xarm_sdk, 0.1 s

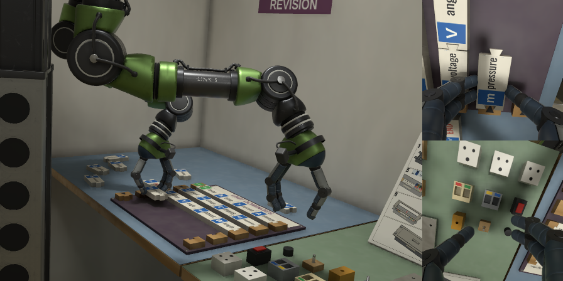R 430 -312 134, -1 0 -100, -68 73 1, 52, tips 0 -35 146, 12 34 147, -12 34 147. L 199 118 36, 0 0 -100, -92 -38 0, 35, tips 0 25 145, 12 -27 146, -12 -27 146. Base. Camera 35 -1212 449, 23 95 -20, 97 -22 7
right.set_servo_cartesian([429.7, -311.5, 133.8, 179.6, -0.1, -136.9])
right.set_gripper_position(349)
right.move_thumb(0.0, -34.9, 145.9)
right.move_index(11.5, 34.0, 146.8)
right.move_middle(-11.5, 33.8, 146.7)
left.set_servo_cartesian([199.3, 117.8, 35.6, 179.9, -0.2, -67.6])
left.set_gripper_position(234)
left.move_thumb(0.0, 24.9, 144.5)
left.move_index(11.5, -26.9, 146.1)
left.move_middle(-11.5, -27.0, 146.2)
base.move(0.0, 0.0, 0.0)

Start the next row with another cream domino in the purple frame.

right.set_servo_cartesian([429.7, -311.4, 133.9, 179.6, -0.1, -136.9])
right.set_gripper_position(350)
right.move_thumb(0.0, -34.9, 146.0)
right.move_index(11.5, 34.3, 146.8)
right.move_middle(-11.5, 34.3, 146.8)
left.set_servo_cartesian([199.0, 117.6, 33.3, 179.9, -0.2, -67.7])
left.set_gripper_position(131)
left.move_thumb(0.0, 11.8, 140.5)
left.move_index(11.5, -15.8, 143.2)
left.move_middle(-11.5, -15.9, 143.2)
base.move(0.0, -0.1, 0.0)
